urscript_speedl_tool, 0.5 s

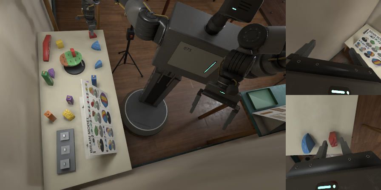R -185 1090 977, 0 100 0, -42 0 91, 40. L 353 524 158, -19 71 -68, -78 32 54, 110. Base. Camera 1955, 19 90 39, 98 -21 0

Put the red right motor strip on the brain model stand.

speedl(in_tool([-0.012, -0.001, 0.056, 0.00, 0.00, 0.00]), a=5) # right
rq_move(162) # right
speedl(in_tool([0.000, 0.000, 0.000, 0.00, 0.00, 0.00]), a=5) # left
rq_move(0) # left
set_base([0.000, 0.000, 0.000])
